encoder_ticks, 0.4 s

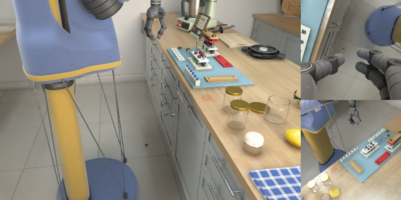R joints 122 6 -110 129 -58 15 27, 472 105 1105, 0 -1 -100, -100 -8 0, 20, tips 0 -22 176, 15 20 178, -15 20 178. Torso joints 777. Base. Camera -199 -1281 1518, 37 80 -48, 91 -42 0
3440,2116,799,3521,1386,2219,2357,20,0,-22,176,15,20,178,-15,20,178,777,0,0,2048

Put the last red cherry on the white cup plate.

3441,2110,801,3519,1385,2220,2362,20,0,-22,176,15,20,178,-15,20,178,777,-25,41,2048
